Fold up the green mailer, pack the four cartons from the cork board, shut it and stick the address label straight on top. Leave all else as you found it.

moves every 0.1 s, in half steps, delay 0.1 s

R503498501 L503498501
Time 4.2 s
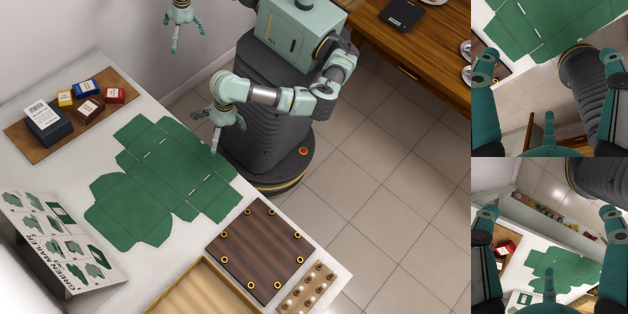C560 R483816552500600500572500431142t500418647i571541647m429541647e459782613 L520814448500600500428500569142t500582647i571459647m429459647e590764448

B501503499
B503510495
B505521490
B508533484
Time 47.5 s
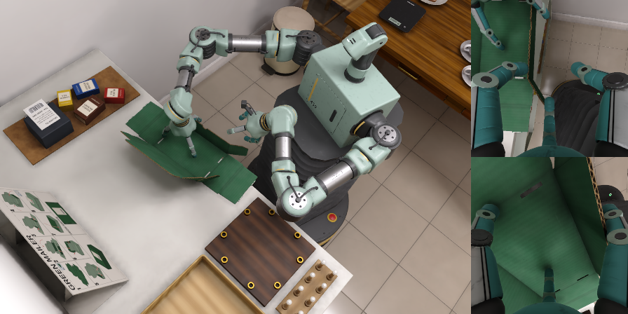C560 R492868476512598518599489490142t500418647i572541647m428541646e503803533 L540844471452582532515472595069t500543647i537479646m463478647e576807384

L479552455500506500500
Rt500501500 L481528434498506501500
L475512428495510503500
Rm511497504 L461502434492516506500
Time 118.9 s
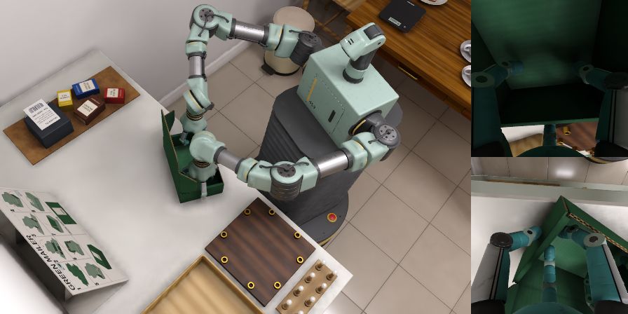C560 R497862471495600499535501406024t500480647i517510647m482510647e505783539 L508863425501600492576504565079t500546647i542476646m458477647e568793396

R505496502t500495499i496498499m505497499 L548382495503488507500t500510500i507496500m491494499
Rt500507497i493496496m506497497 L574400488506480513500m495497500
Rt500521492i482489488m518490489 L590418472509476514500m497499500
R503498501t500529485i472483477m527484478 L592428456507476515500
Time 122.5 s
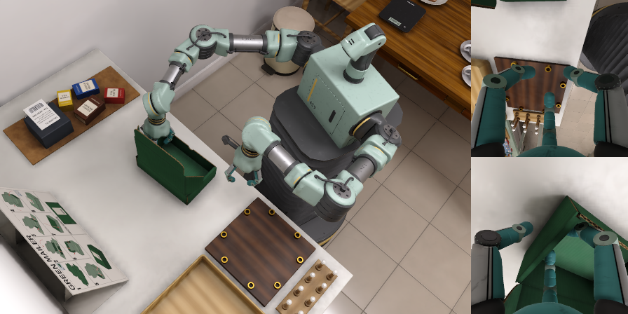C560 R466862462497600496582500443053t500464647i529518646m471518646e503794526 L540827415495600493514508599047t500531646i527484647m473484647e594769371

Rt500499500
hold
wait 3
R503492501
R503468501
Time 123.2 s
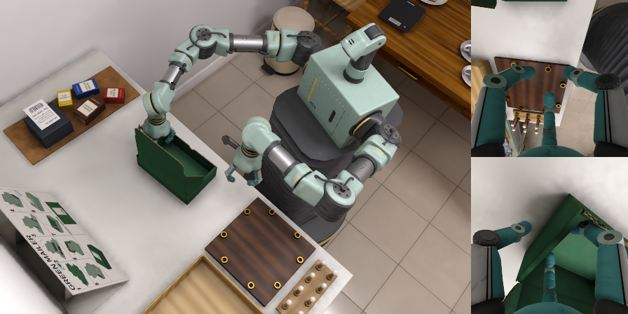C560 R467862463497600496582500443059t500462647i532519646m468519646e503794526 L540827415495600493514508599047t500531646i527484647m473484647e594769371

R503440501t500495500i504502500m496502500
R503416505498502501500t500487500i511506500m489506500
R503404516496506500500t500486500i513507500m487507500
R502398539492518497500t500490500
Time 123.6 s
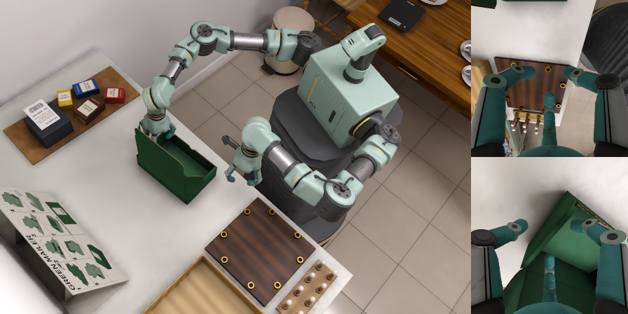C560 R466854463497600496582500442074t500454647i539523646m461522646e504790526 L539827415495600493514508599047t500531646i527484647m473484647e594769371

R502396563486530493500m495503500
R500396581482540490500
R501396592480544490500
R501396594480546490500
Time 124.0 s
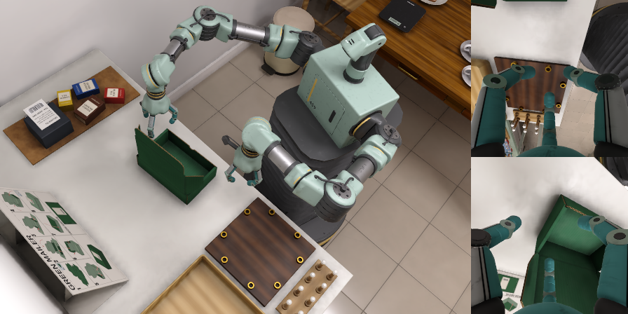C560 R466838472499599489572493431089t500447647i546526646m454526646e505782536 L540827415495600493514508599047t500531646i527484647m473484647e594769371

R502400591480544490500
R501426565486534493500
R502456539
hold
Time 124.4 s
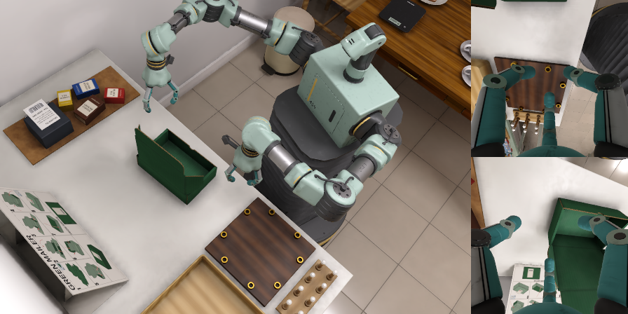C560 R466824485500598479554482418090t500447647i546526646m454526646e508776552 L540827415495600493514508599047t500531646i527484647m473484647e594769371

hold
hold
hold
hold
hold
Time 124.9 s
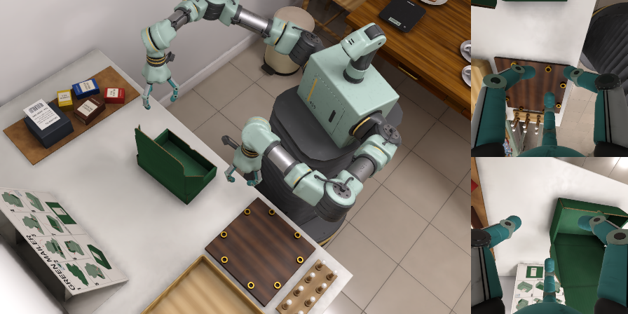C560 R466823485500598479553482417090t500447647i546526646m454526646e509776554 L539827415495600493514508599047t500531646i527484647m473484647e594769371

R504496500
R506496499
hold
hold
hold
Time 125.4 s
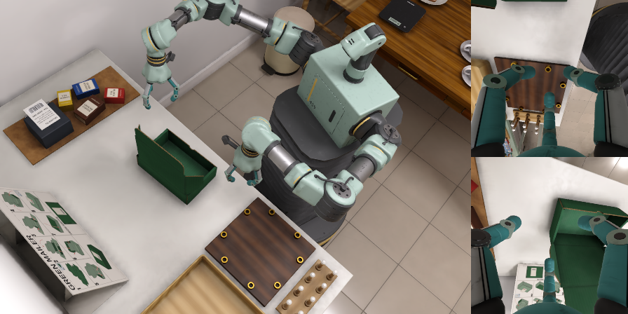C560 R466823486500598479553482417090t500447647i546526646m454526646e509776554 L539827415495600493514508599047t500531646i527484647m473484647e594769371

hold
B502494504
B504484510
B508472517
B511461523
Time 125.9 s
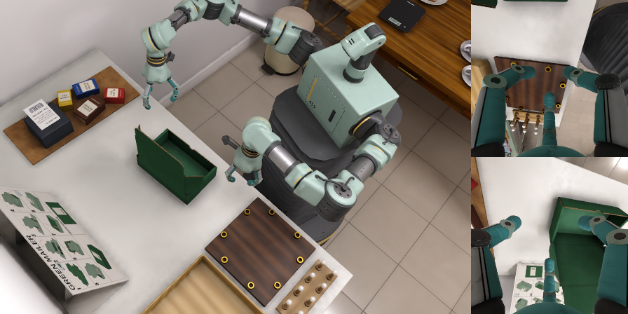C560 R465822485500598479554482418090t500447647i546526646m454526646e506776554 L539827415495600493513507599047t500531646i527484647m473484647e594769373

B514451528
B516443533
B519438537
B520435539
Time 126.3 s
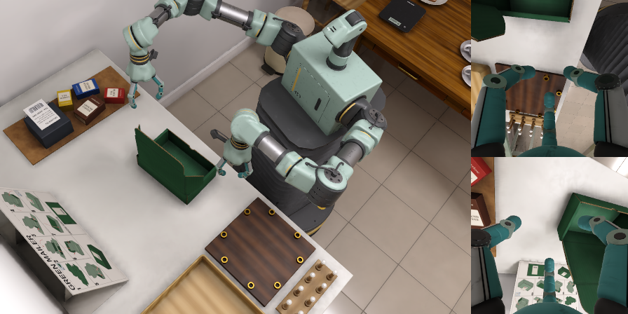C560 R451823486502598479560482422090t500447647i546526646m454526646e487776558 L530827422496600493506508600047t500531646i527484647m473484647e588769384

B520435539
B519437538
B518441535
B515447532
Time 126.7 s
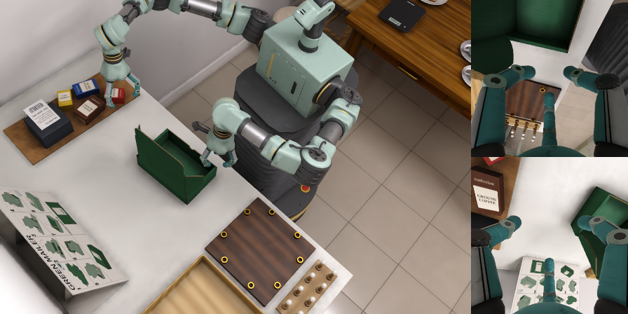C560 R432823485504598479568482429090t500447647i546526646m454526646e460776560 L517827430497600492494508600047t500531646i527484647m473484647e580769398

R506494499500500500500 B513455527
B510464521
B507475514
B503488507
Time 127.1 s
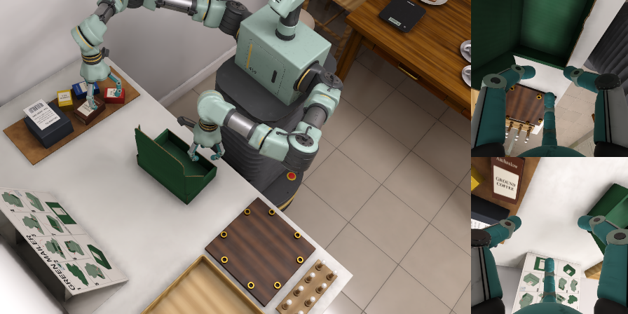C560 R418823483506598479573481435090t500447647i546526646m454526646e440775560 L508827435497600492487508599047t500531646i527484647m473484647e573769408

hold
hold
hold
hold
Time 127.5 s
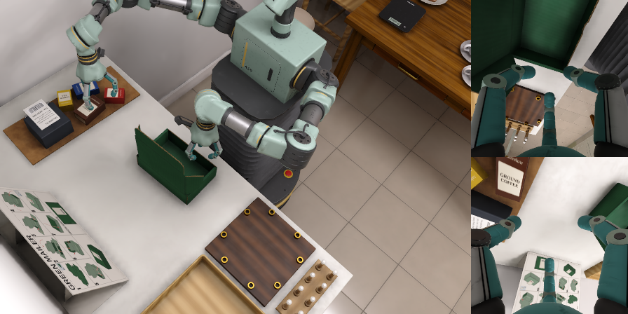C560 R417823482506598480574482436090t500447647i546526646m454526646e437775560 L507827435497600492485508599047t500531646i527484647m473484647e572769409

hold
hold
hold
hold
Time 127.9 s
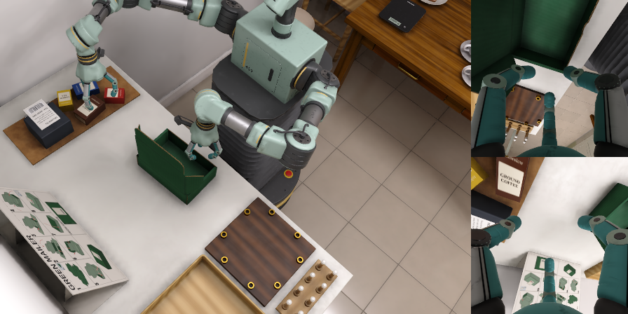C560 R416823482507598479574481436090t500447647i546526646m454526646e437776560 L506827436498600492485508599047t500531646i527484647m473484647e571769409

R473508517504476509500t500499500i501501500m499501500 L533498476
R436520534510452517500t500498500 L562498452
R406532550514430525500 L586498429
R396534552517422527500t500499500 L596498423
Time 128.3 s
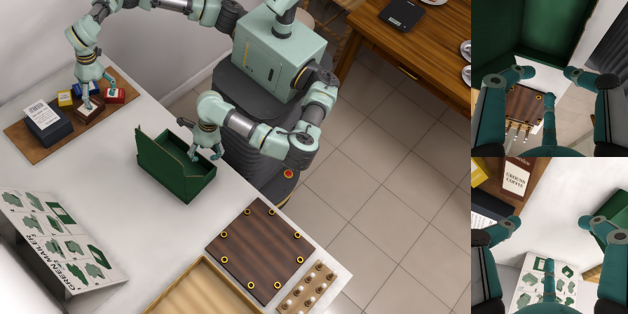C560 R412824484505598481580485442091t500446647i546527646m454527646e437777559 L509827433497600492485508599047t500531646i527484647m473484647e575769408

R395536555518420529500 L600498421
R394536557518418529500 L600498421
R394538557516418530500 L600498421
R396540557515420528500 L600498421
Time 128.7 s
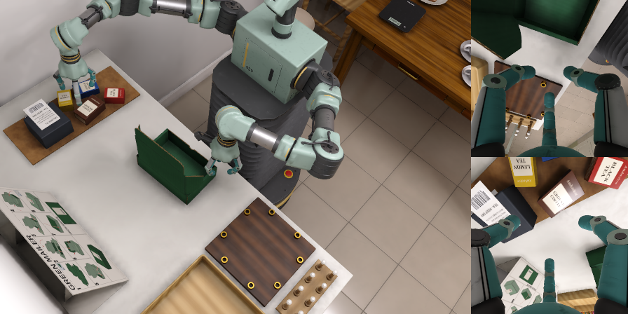C560 R396830492496599490598502480092t500445647i547527646m453527646e436783557 L524827421497600492485507599047t500531646i527484647m473484647e593770403

R402550554514432525500 L600498421
R411560550512446521500 L595498425
R423578542509464514500 L570498446
R435588536e500546471 L540498468
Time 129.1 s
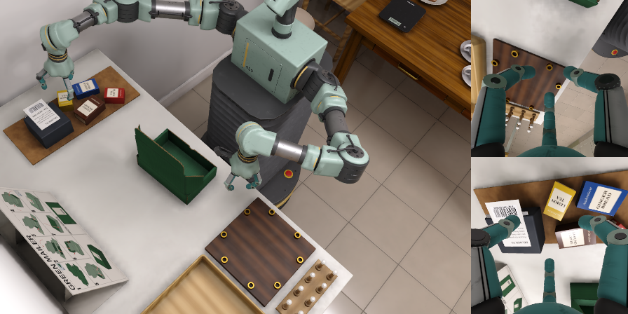C560 R379838501486599494597514519092t500445647i547527646m453527646e435790555 L539827408497600492485507599047t500531646i527484647m473484647e611771402

R456570525
R476542515
L503498501
hold
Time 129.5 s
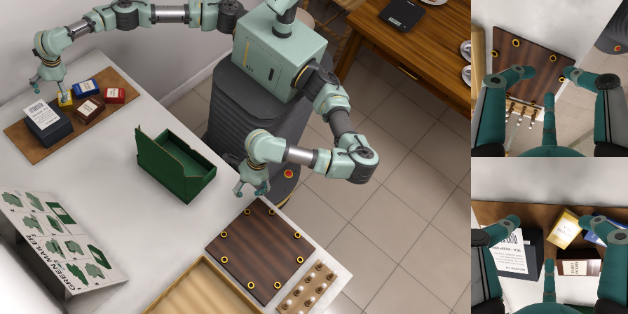C560 R370850505484599495595517527092t500445647i547527646m453527646e435795552 L544827404497600492485507599047t500531646i527484647m473484647e616771402

R503496503
hold
R503502501
R501532497498498501500
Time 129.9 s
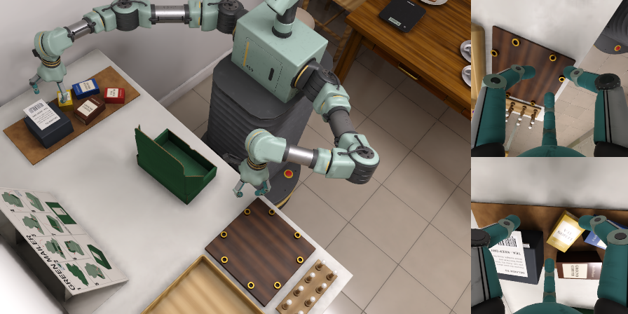C560 R370850505483599495595517527092t500445647i547527646m453527646e435796553 L544827404497600492485508599047t500531646i527484647m473484647e616771402

R502562495
R502576495
R503568497500498500500t500504500i496498500m504498500
R502542499t500505500i495497500m505497500
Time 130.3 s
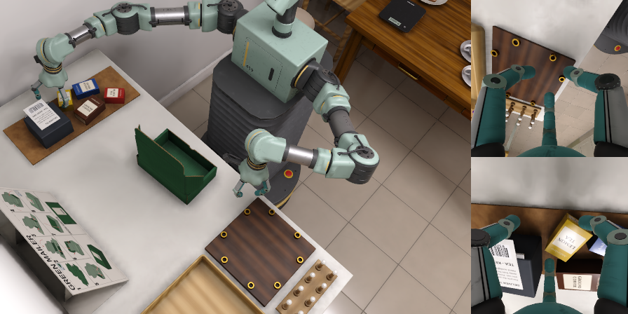C560 R370859505483598495594517528092t500446647i547527646m453527646e435800552 L544827404497600492485508599047t500531646i527484647m473484647e616771402

R503520501
R503504503t500505500i496498501m504498501
Rt500502500i496498500m504498500
Rt500505499i492496499m508496499
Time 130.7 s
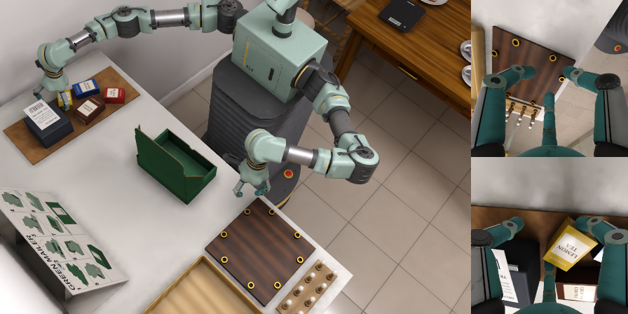C560 R370863504484599495594517529082t500452647i543525647m457524647e435803551 L544827404497600492485508599047t500531646i527484647m473484647e616771402

Rt500507499i488493498m512494498
hold
Rt500498501i498501501m502501501
Ri498503501m502503501
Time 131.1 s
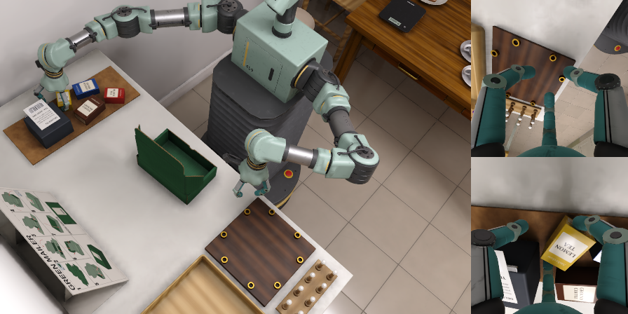C560 R370863505484599495594517529074t500458646i542520646m458521646e435803551 L544827404497600492485508599047t500531646i527484647m473484647e616771402

Ri497504501m503503501
Ri496503500m504502500
hold
Ri495501500m505501500
R504494500i495501499
R504474500m506501499
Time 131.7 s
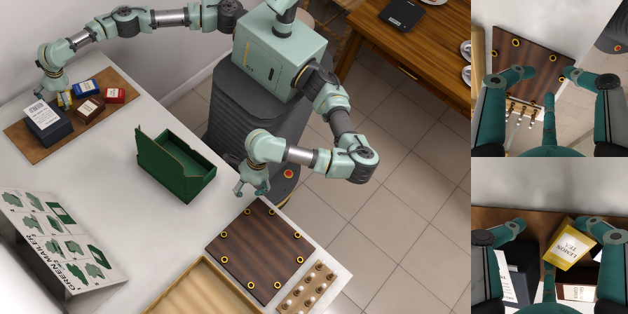C560 R370863505484599495594517529080t500454647i543524647m457524647e435803551 L544827404497600492485508599047t500531646i527484647m473484647e616771402

R504448500i494501499m506500499
R509422500500504500500i494499499
R517408499500508500500i493499499m506499499
R535400495499520498500i493498499m507499499
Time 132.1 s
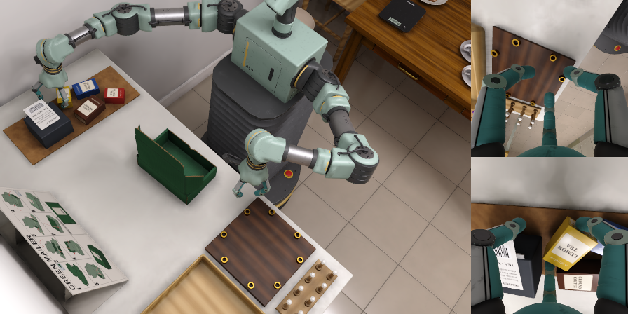C560 R370856504484599495594517528080t500454647i542525646m458525647e435800552 L544827404497600492485508599047t500531646i527484647m473484647e616771402

R554396488498532496500m507498500e502444519
R578412484497548495500i492498500e501444526
R600436478497562495500i492498500m508498500
R620464473498574492500
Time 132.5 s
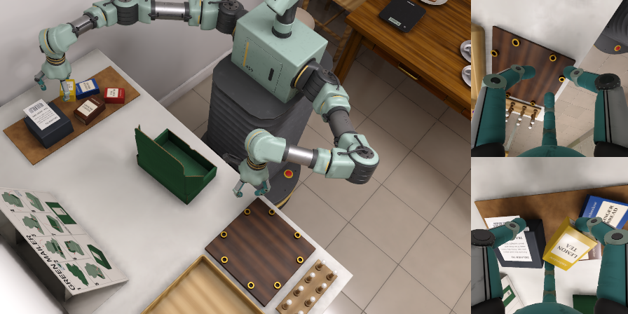C560 R378842502484599496598516511080t500454647i542525646m458525647e435792556 L544827404497600492485508599047t500531646i527484647m473484647e616772402

R632482472498582492500i492497499m509497499
R638492470498586492500i491497499
R640496469498586492500m509497499
R640498469498588492500m510498499
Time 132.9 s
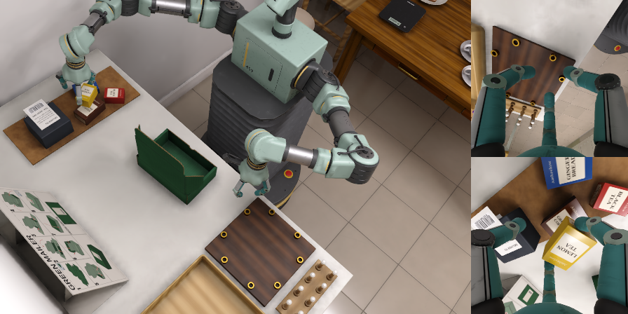C560 R398839498487599501594513469079t500454647i542524647m458524647e435786561 L544827404497600492485508599047t500531646i527484647m473484647e616772402

R642498468498588490500i490498499m510498499
R642498468498588490500
R640498469498588490500m510498499
R640498469500588491500i489498499
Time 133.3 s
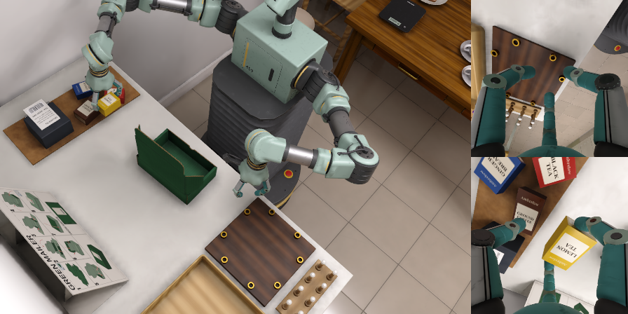C560 R419839493493600505571509430079t500454647i542524647m458523647e436780560 L544827404497600492485508599047t500531646i527484647m473484647e616772402

R640498469501588493500m511498498
R639498467504588494500
R639496467505588496500i488498499
R638496465507588497500m512498499
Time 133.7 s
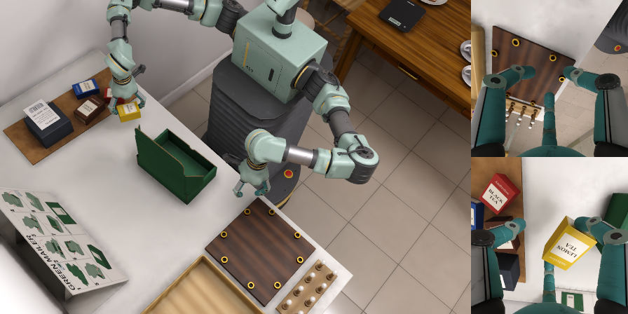C560 R441839488499600507532507405079t500454647i542523647m458523646e439772554 L544827404497600492485508599047t500531646i527484647m473484647e616772402

R637496463507588497500
R632498457508586498500
R624500449508582498500i487498499
R613500435508572498500m513498499
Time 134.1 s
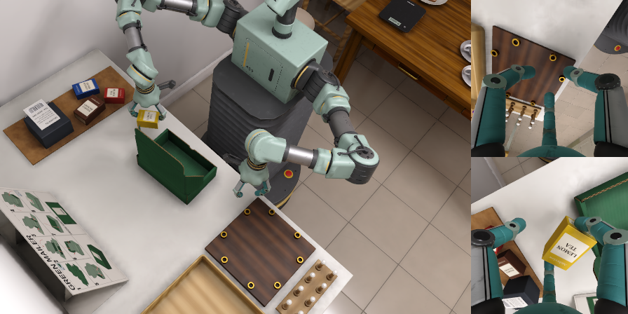C560 R462839481504599511486511402079t500454647i542523647m458523646e444763544 L544827404497600492485508599047t500531646i527484647m473484647e616772402

R602500420508564498500
R592500403506554499500e558488381
R583502394506548499500i486498498e557508379
R571504386504540500500m514498498e556524382
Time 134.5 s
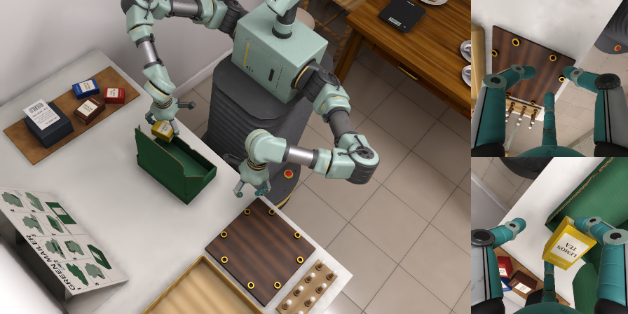C560 R478839469508599513454516413079t500454647i542523647m458523647e452757527 L544827404497600492485508599047t500531646i527484647m473484647e616772402

R557508386504534500500e551544391
R537512388502524499500e548556399
R517516398i485498498e540566411
R503512426e529552438
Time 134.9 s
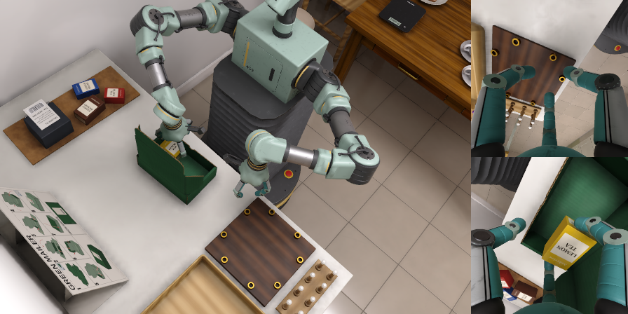C560 R486841451511598514439518423078t500454647i542523647m458523647e461762509 L545827404497600492485507599047t500531646i527484647m473484647e616771402

Rm515498498e516534464
hold
R500498500i484498498
hold
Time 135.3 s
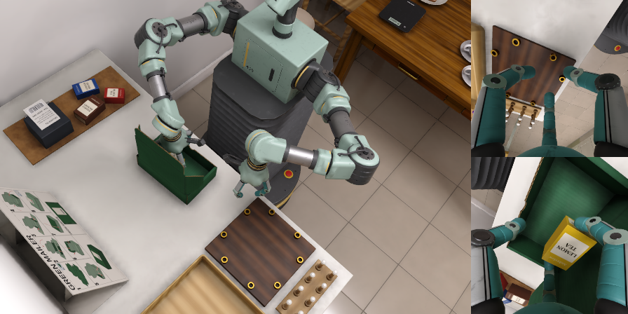C560 R486842443511598514438518424078t500454647i542523647m458523647e464768502 L544827404497600492485507599047t500531646i527484647m473484647e616771402

Rm516498498
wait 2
R497498503
R495498504i483497497m517498498
hold
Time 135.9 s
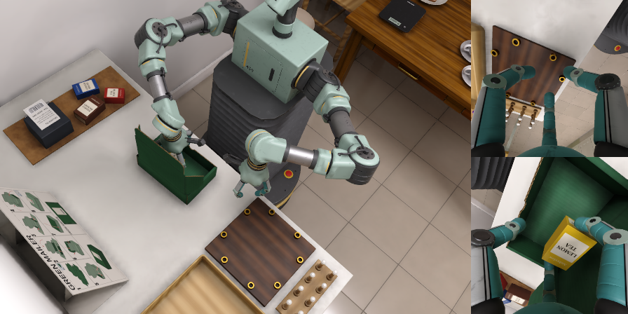C560 R486842443511598514438518424078t500454647i542524647m458523647e464768502 L544827404497600492485507599047t500531646i527484647m473484647e616771402

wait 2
Ri483498497
Rm518498497
hold
R499506503i482498497
R498528501m519498497
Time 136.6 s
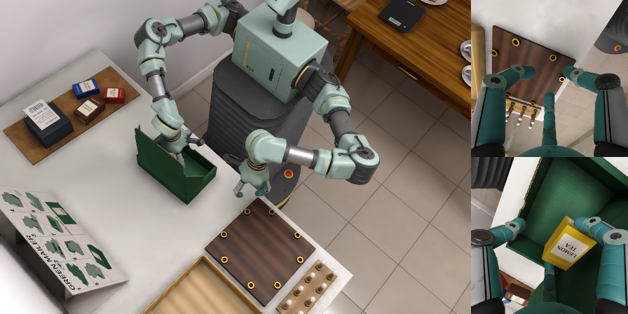C560 R486842443511598514438518424078t500454647i541523646m458524647e464768502 L544827404497600492485507599047t500531646i527484647m473484647e616771402

R497552499
R497570499
R498578501
R499576503
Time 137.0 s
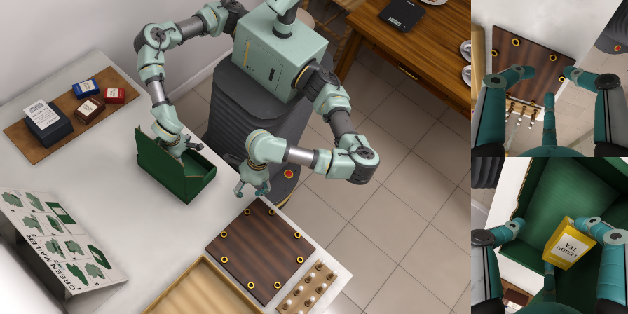C560 R486850443511598514438518424078t500454647i541523646m458524647e463772501 L544827404497600492485507599047t500531646i527484647m473484647e616771402

R502570504m520497497
R502560504i481498497
R502548504t500493500i487501499m514501498
Rm513501498
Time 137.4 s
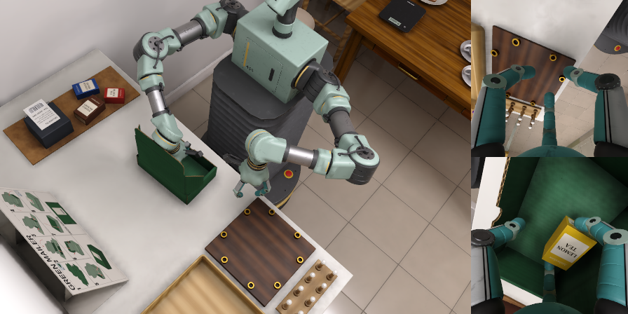C560 R486861443511598514438518424079t500453647i541523646m458524647e462780500 L544827404497600492485507599047t500531646i527484647m473484647e616771402

R501514502i488502498m512501498
Ri489501498m512500498
Ri490501499m511500499
Ri490500499m510500499
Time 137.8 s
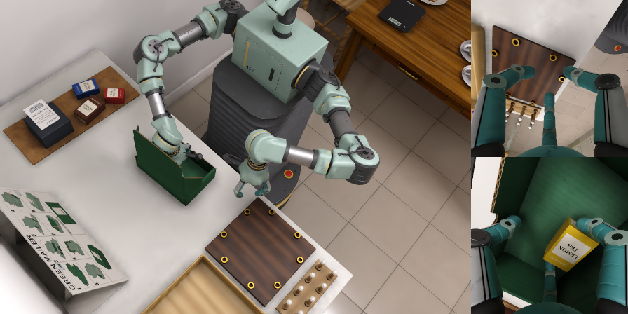C560 R486864443511598514438518424085t500447647i542527646m459526646e462782499 L544827404497600492485507599047t500531646i527484647m473484647e616771402

Ri491499499m509500499
Ri492499499m508500499
hold
Ri493498500m507499500
R500488504m506499500
R500464504i494498500m505499500
R500434504i495498500m505499500
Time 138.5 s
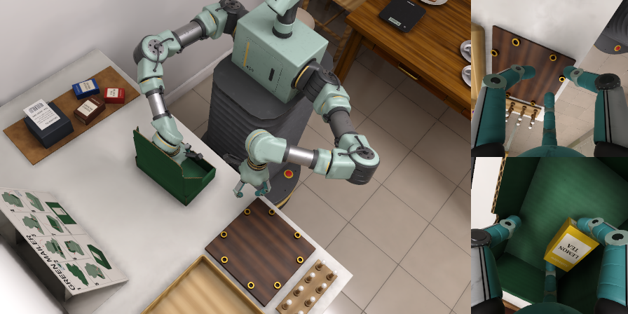C560 R486864443511598514438518424086t500447647i542527647m458527646e462782499 L544827404497600492485507599047t500531646i527484647m473484647e616771402

R501402506m504499500
R506388517500494500500t500499499i497499499m502499500
R512390545499480498500i498500499m501499500
R516404574497466497500t500499500i499500500
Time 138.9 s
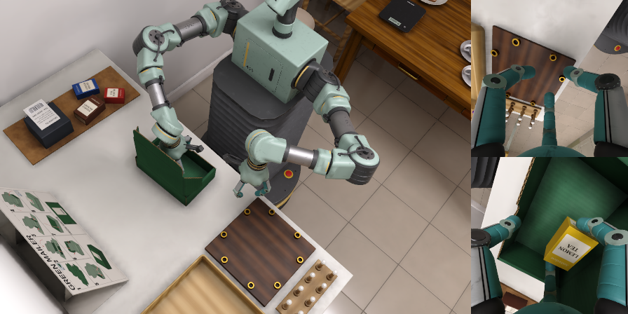C560 R486850444511598514439518423087t500447647i543526646m457527647e462774501 L544827404497600492485507599047t500531646i527484647m473484647e616771402

R510422599496456495500i499500500m501500500
R495440613496450495500i500500501m499500500
R468458618496446495500i501500500
R444474618497442495500i501500500m498500500
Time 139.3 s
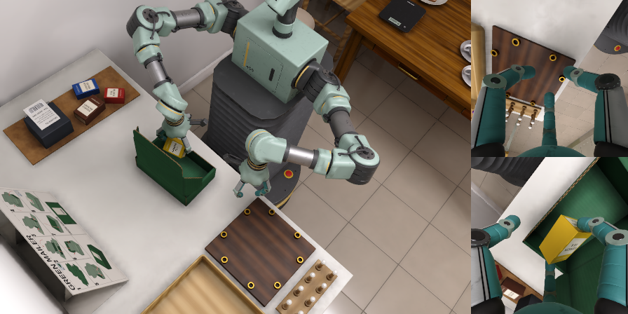C560 R487838458510599514458516411088t500446647i544527647m456527647e457765512 L545827404497600492485507599047t500531646i527484647m473484647e616771402

R427484615497440493500i502500500
R417490611497432493500i503500500m497501500
R413494604496422491500
R413496597496408491500
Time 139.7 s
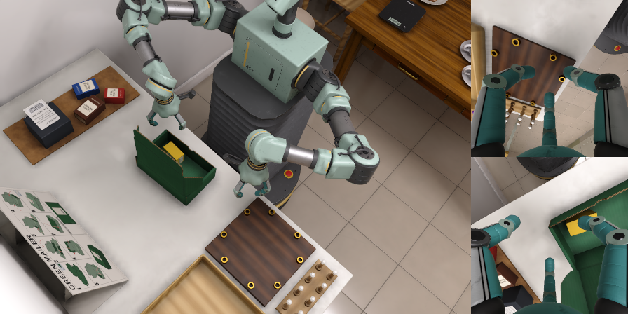C560 R476836475508599514491515402091t500446647i546527647m454527647e447766529 L544827404497600492485507599047t500531646i527484647m473484647e616771402

R413498588495394489500
R412500582494382487500
R412500578496376486500
R412500578496372486500
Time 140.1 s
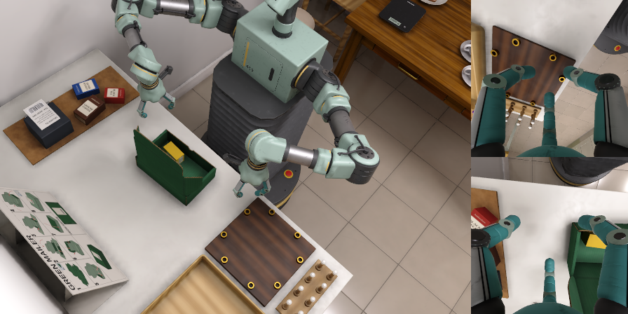C560 R462836489506599515546511412092t500446647i547527647m453527647e439773546 L544827404497600492485507599047t500531646i527484647m473484647e616771402

R412500576496372486500
R412500576497370484500
R412502576497370484500
R413502575499370483500
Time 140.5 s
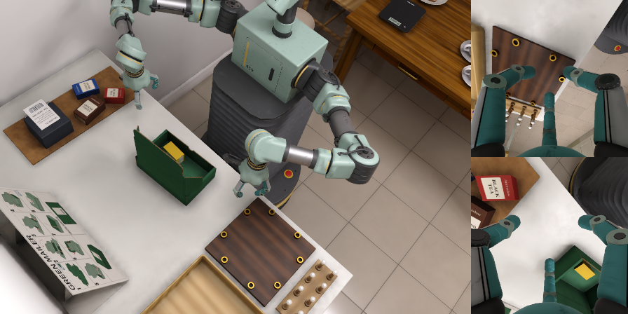C560 R448836500503599516592503461092t500446647i547527647m453527647e436782559 L544827404497600492485508599047t500531646i527484647m473484647e616771402

R413502575500372485500e498534567
R415508574500378487500e502518567
R417522573499396489500
R422544569500420491500
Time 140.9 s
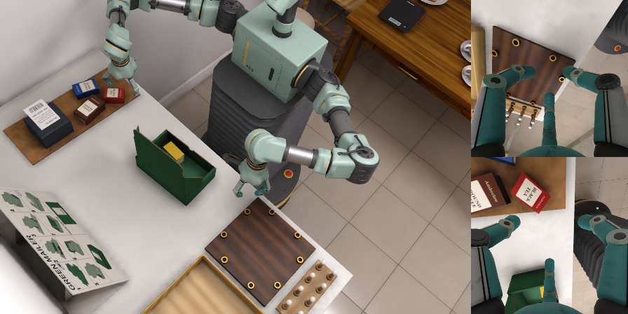C560 R434837511501599517596495527092t500446647i547527647m453527647e435788570 L544827404497600492485508599047t500531646i527484647m473484647e616771402

R426572565499450494500
R439580554501472497500
R460560538
R481532520
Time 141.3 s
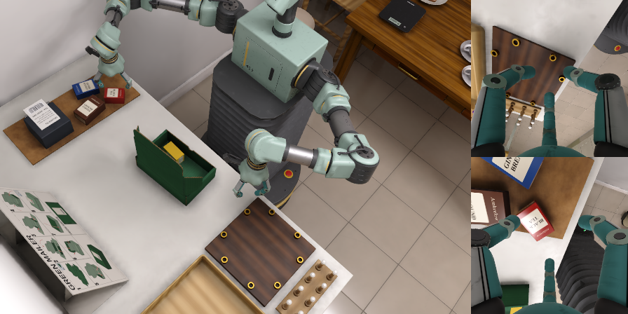C560 R423848521500599517585491553092t500446647i547527647m453527647e436796579 L544827404497600492485508599047t500531646i527484647m473484647e616771402

R494508507
hold
hold
hold
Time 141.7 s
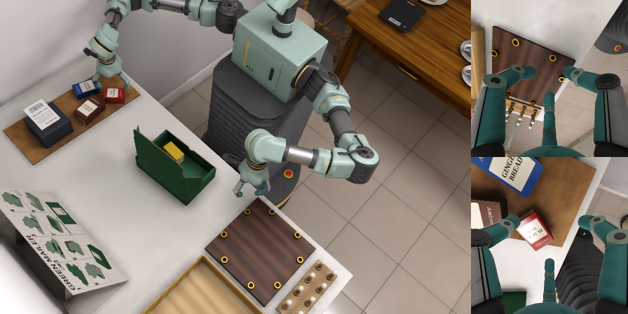C560 R421850523499599517584492554092t500446647i547527647m453527647e436799581 L544827404497600492485508599047t500531646i527484647m473484647e616771402

hold
hold
R505496497
hold
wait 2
